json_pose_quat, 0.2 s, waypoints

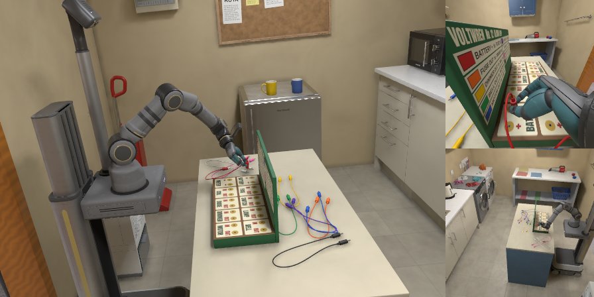R 525 95 108, 68 -25 -69, -35 -94 0, 2, tips 12 29 104, 13 50 105, 6 38 53. Base. Camera 450 -1336 756, -1 93 -37, 100 -3 -9
{"arm": {"position": [0.525, 0.095, 0.108], "rotation": [0.070, 0.904, -0.165, 0.389], "gripper": 0.002, "thumb": [0.012, 0.029, 0.104], "index": [0.013, 0.050, 0.105], "middle": [0.006, 0.038, 0.053]}, "base": [0.000, 0.000, 0.000]}

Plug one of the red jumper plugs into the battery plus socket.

{"arm": {"position": [0.538, 0.093, 0.095], "rotation": [0.067, 0.891, -0.162, 0.418], "gripper": 0.000, "thumb": [0.013, 0.036, 0.102], "index": [0.014, 0.042, 0.102]}}
